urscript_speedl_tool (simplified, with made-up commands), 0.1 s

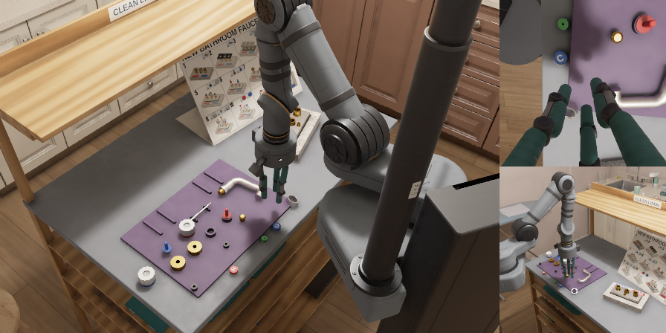R 65 987 917, 0 100 0, -99 0 -16, 31. Base. Camera 1072, 0 70 72, 100 0 0

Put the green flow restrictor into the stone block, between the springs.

speedl(in_tool([0.154, 0.061, 0.040, -0.05, 0.01, -0.40]), a=5)
rq_move(193)
set_base([0.003, 0.001, 0.00])
